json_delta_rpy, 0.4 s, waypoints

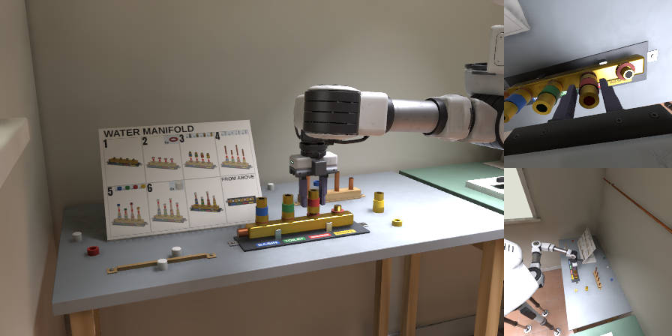R 646 33 907, 0 0 -100, -52 -86 0, 40. Base. Camera -31 1021 1292, 65 -72 -24, -75 -66 -2

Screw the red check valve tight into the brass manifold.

{"arm": {"position": {"x": -1.1, "y": -1.4, "z": 1.1}, "rotation": {"roll": 0.0, "pitch": -0.2, "yaw": 34.6}}, "base": {"forward": 0.0, "left": 0.2, "turn_left": 0.0}}
